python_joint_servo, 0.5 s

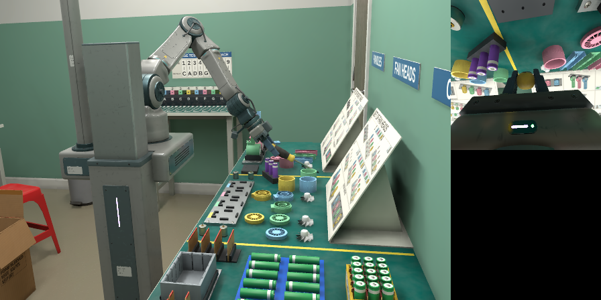R joints 8 57 -50 133 -21 -22 -100, 276 -413 879, -1 -62 -79, 100 -2 0, 32. Torso joints 583. Base. Camera -1285 -549 1285, 95 20 -24, 20 -98 -4
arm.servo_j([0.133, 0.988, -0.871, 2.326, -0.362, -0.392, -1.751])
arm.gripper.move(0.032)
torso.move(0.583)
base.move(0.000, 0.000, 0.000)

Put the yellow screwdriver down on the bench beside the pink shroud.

arm.servo_j([0.154, 1.106, -0.789, 2.304, -0.318, -0.447, -1.710])
arm.gripper.move(0.000)
